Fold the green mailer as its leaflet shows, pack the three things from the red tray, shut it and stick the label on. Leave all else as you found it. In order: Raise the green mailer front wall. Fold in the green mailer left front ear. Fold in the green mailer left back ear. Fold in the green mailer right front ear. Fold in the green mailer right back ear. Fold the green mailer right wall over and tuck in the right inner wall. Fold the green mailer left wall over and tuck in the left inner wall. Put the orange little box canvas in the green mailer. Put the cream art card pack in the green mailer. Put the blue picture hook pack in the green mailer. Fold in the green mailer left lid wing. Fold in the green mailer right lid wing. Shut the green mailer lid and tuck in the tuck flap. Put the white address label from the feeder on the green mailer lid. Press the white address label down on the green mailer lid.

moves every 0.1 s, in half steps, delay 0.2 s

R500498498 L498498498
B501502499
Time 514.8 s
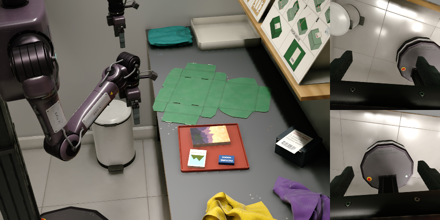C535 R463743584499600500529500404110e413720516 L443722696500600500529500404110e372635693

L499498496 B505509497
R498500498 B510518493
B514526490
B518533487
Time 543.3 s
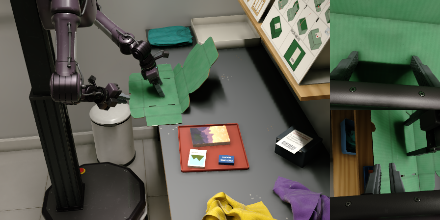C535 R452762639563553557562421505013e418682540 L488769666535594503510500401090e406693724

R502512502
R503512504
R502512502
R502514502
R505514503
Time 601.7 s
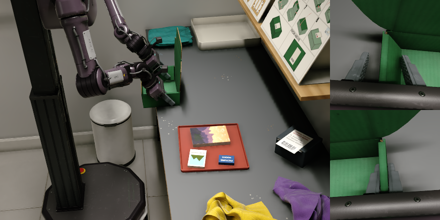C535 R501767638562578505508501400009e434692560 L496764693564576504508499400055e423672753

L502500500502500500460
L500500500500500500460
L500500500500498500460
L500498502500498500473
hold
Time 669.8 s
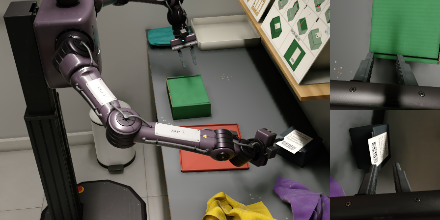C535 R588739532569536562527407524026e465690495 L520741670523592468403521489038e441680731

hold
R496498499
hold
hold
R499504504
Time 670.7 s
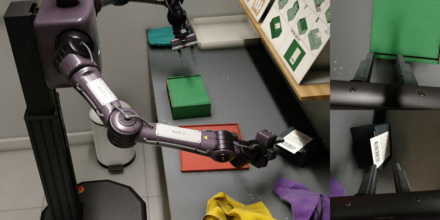C535 R590742533569536562527407524026e466691497 L520741670523592468403521489038e441680731

R528522529500502498500
R523504524
R511498514
hold
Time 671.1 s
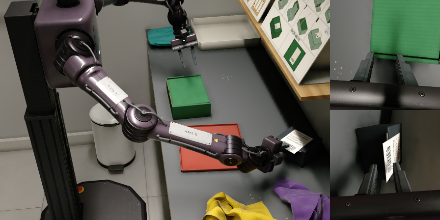C535 R597752539570536562527407524026e475695508 L520742670523592468403521489038e441680731

hold
hold
hold
hold
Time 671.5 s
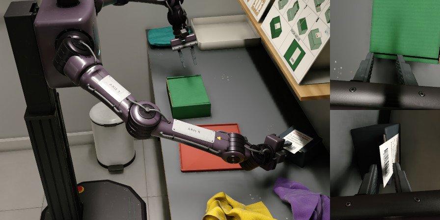C535 R599752541570536562527407524026e477695510 L520741670523592468403521489038e441680731

R496496501
R494496501
hold
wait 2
R498498500500500500474
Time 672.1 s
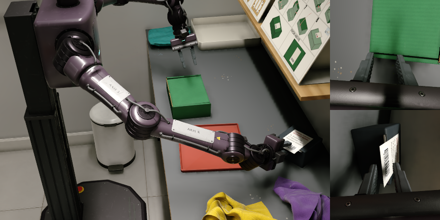C535 R598751541570536562527407524026e477695510 L520741670523592468403521489038e441680731

hold
R496496503
hold
hold
hold
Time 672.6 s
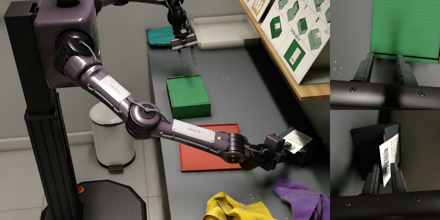C535 R599751541570536562527407524011e477695510 L520742670523592468403521489038e441680731

R489504494
R479488486
R465466476
R453438466
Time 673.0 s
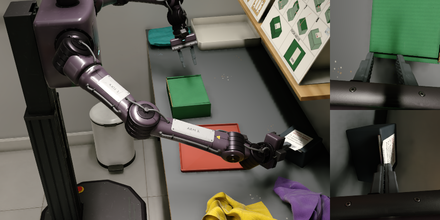C535 R599749541570534562525406523000e477695509 L520742670523592468403521489038e441680731

R445438488500502500500
R439458524500506500500
R437478557500510500500
R436488573502512498500
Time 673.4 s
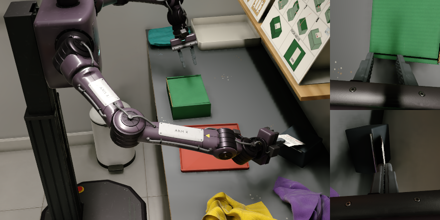C535 R590739536571535561527406523000e465692496 L520741670523592468403521489038e441679731

R435494579501512496500
R435498579502512498500e473502489
R437498577502512498500e483504495
R437498577502512498500e486514501
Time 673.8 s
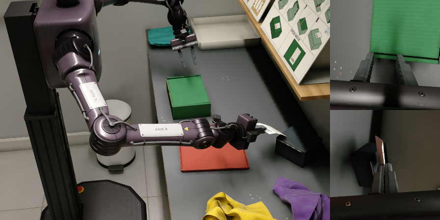C535 R576736551576535554528406521000e453692488 L520742670523592468403521489038e442680731

R435500579502512498500e491522506
R435498579501514496500e496528511
R437498577501514496500
R439498575502512498500
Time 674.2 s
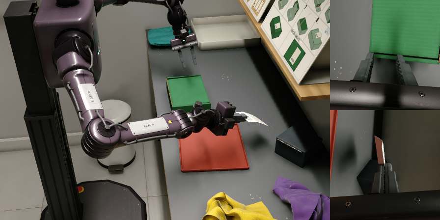C535 R563736568582533547528406517000e449694488 L520742670523592468403521489038e441679731

R437500575502512498500
R437500575502514498500
R437500577502514498500
R437498577502514498500
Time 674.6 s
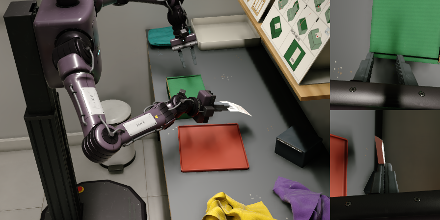C535 R549736585587531539528405513000e449703492 L520741670523592468403521489038e442680731

R437498575501514496500
R436498573499514496500
R436500573500514498500
R439498575501514496500
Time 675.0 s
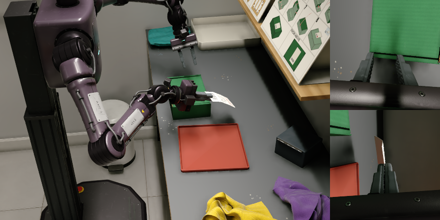C535 R536736603591529530528404509000e449719508 L520742670523592468403521489038e442680731

R438498573501514496500e456556626
R436498573502514498500e420550629
R434498573502514498500e398538629
R434496573499514496500e393518624
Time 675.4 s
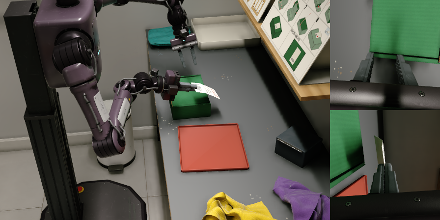C535 R522736620594527521527404506000e444733534 L520742670523592468403521489038e442679731

R451496554500510498500e420502592
R478498522e465498541
R496500501502502500500
R501498496
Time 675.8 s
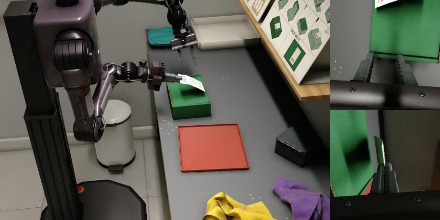C535 R509736635596526511526404504000e423738559 L520741670523592468403521489038e442679731

hold
R498506500e494498501 L506500479
R496518501e478498502 L521504439
R496528499e468498504 L532506411
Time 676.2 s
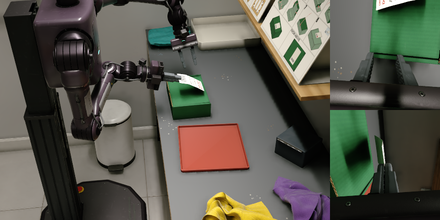C535 R509736636596526511526403503000e422738560 L520742670523592468403521489038e442680730

R495530497e465498507 L535504402e573510454
R491528498e470496504 L535504404e572502450
R487528498 L535504406e569506442
R486528499 L525514428
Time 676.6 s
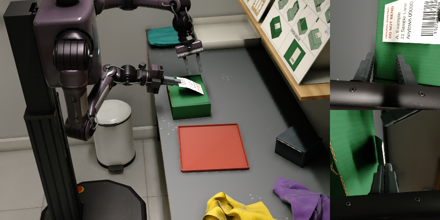C535 R509742636596526510526404503000e416737561 L527743653523592468403520489038e455683722

R489528498 L510530466
R491522498 L501536494
R494510499 L496530501
L498522500
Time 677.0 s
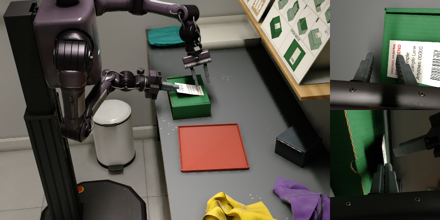C535 R507749636596526511526403503000e413737560 L532747638523592468403520489038e465685713

L500518498
L499512496
hold
hold
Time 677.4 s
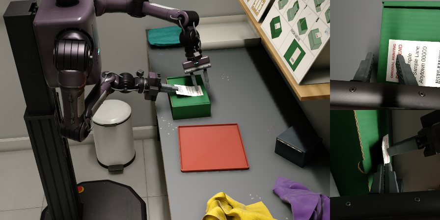C535 R506750636596526511526403503000e413737560 L532752639523592468403521489038e464687713

hold
R499498496500500500514
hold
L497510496
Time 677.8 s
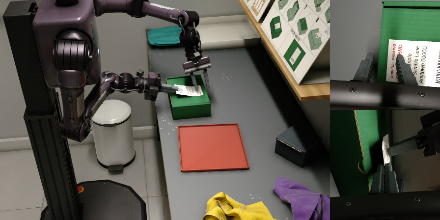C535 R506750636596526511526403503000e413737560 L532752639523592468403520489038e464687713

hold
hold
hold
hold
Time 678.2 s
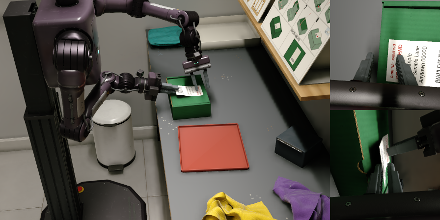C535 R506750636596526511526403503014e413737559 L532752639523592468403520489037e464687713

hold
R487496496
R468490490
R467486467500494500500 L491498496
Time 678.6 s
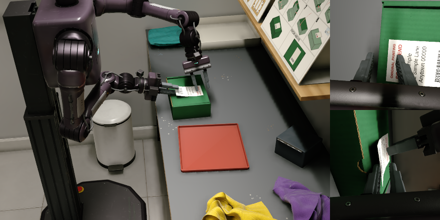C535 R506750636596526511526403503014e413737559 L532752639523592468403520489037e464687713

R488486435500484500500 L477478496500500500500
R506486411500478500500 L452470493501500504500
R511486404502476500500 L424480488499500506500
R511486404502474498500 L416504487500500508500e478488524
